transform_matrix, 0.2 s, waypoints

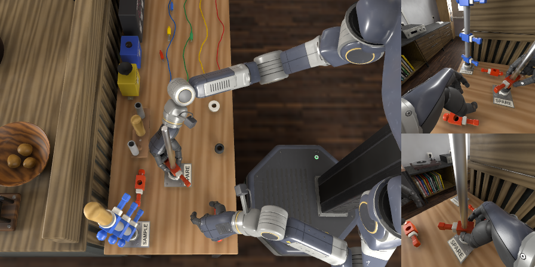R 559 21 813, -30 50 -81, 86 51 0, 12, tips 16 27 124, 15 63 126, 7 46 62, -10 43 55, -22 42 51. L 462 158 835, 29 -50 -82, -86 -51 0, 26, tips 16 -18 125, 15 -76 125, 7 -43 74, -10 -41 66, -21 -39 60. Base. Camera 480 328 1920, -1 -35 -94, -100 0 1
right matrix: -0.410 0.862 -0.296 0.559 0.700 0.506 0.504 0.021 0.584 -0.001 -0.811 0.813; gripper: 0.012; thumb: 0.016 0.027 0.124; index: 0.015 0.063 0.126; middle: 0.007 0.046 0.062; ring: -0.010 0.043 0.055; little: -0.022 0.042 0.051
left matrix: 0.415 -0.862 0.292 0.462 -0.704 -0.507 -0.497 0.158 0.576 0.001 -0.817 0.835; gripper: 0.026; thumb: 0.016 -0.018 0.125; index: 0.015 -0.076 0.125; middle: 0.007 -0.043 0.074; ring: -0.010 -0.041 0.066; little: -0.021 -0.039 0.060
base: 0.000 0.000 0.000

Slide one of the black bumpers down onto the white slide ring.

right matrix: -0.411 0.863 -0.293 0.559 0.701 0.505 0.504 0.021 0.583 0.001 -0.812 0.796; gripper: 0.000; thumb: 0.019 0.052 0.116; index: 0.020 0.039 0.117; middle: 0.007 0.045 0.062; little: -0.022 0.041 0.051
left matrix: 0.415 -0.862 0.292 0.462 -0.704 -0.507 -0.497 0.158 0.576 0.001 -0.817 0.836; index: 0.015 -0.075 0.125; ring: -0.010 -0.041 0.065
